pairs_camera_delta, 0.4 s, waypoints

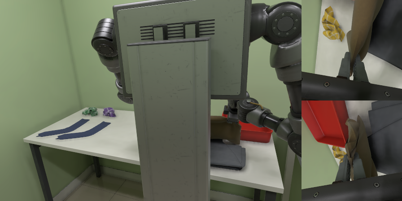R 412 100 1079, 16 52 84, -27 84 -47, 8. L 229 98 1142, 26 53 81, -18 85 -50, 8. Base. Camera 636, -8 -95 -30

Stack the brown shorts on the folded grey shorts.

R: position x=-19 y=+120 z=-56 rotation rx=+0.2 ry=+0.3 rz=-0.3 grip=-3 | L: position x=-21 y=+120 z=-58 rotation rx=-0.1 ry=+0.1 rz=+0.1 grip=-3 | base forward=+0 left=+0 turn_left=+0.0
